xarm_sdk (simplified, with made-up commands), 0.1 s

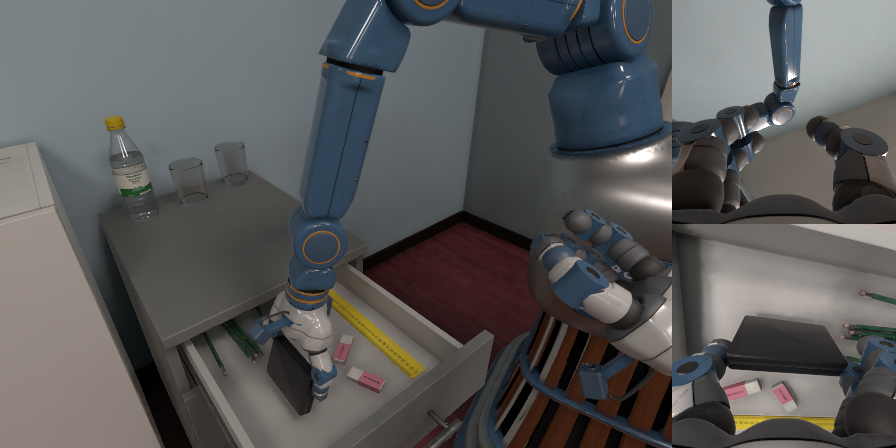R 468 -407 567, 19 -12 -97, -19 -98 9, 107, tips 0 -59 117, 15 75 112, -16 66 116. L 415 -104 849, -15 -90 41, 97 -5 24, 43, tips 0 33 116, 16 -32 117, -15 -32 117. Camera 760 -83 1048, -68 -54 -50, -60 80 -5
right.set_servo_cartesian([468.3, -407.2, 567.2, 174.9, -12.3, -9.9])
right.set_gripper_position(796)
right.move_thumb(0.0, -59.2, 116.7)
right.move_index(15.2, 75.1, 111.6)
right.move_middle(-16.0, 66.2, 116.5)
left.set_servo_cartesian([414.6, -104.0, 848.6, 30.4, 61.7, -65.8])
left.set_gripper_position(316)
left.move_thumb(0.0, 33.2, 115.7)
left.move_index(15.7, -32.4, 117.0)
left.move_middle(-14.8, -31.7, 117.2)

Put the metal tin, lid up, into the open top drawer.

right.set_servo_cartesian([465.1, -406.3, 553.7, 174.5, -15.7, -9.8])
right.set_gripper_position(684)
right.move_thumb(0.0, -51.1, 117.9)
right.move_index(15.2, 75.4, 111.4)
right.move_middle(-14.9, 53.3, 119.5)
left.set_servo_cartesian([414.4, -104.0, 848.6, 30.4, 61.7, -65.8])
left.set_gripper_position(320)
left.move_thumb(0.0, 33.2, 115.8)
left.move_index(15.7, -32.8, 116.9)
left.move_middle(-14.8, -31.0, 117.1)
